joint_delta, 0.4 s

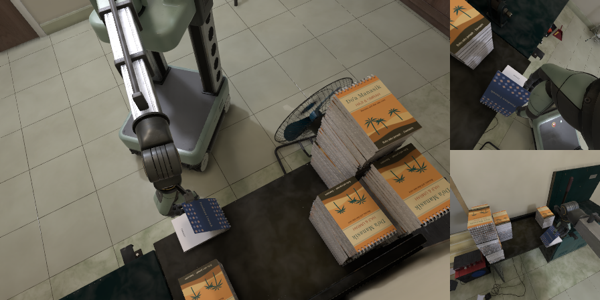R joints -38 91 186 161 -8 -90 81, 647 475 124, -35 33 -88, 65 -60 -48, 36, tips 15 21 124, 21 72 125, 4 73 125, -12 73 122. Torso joints 532. Camera 831 727 902, -41 -23 -88, -31 94 -10

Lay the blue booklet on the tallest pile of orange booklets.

R584461505505678514498499t500500500i500500500m500499500r500499500
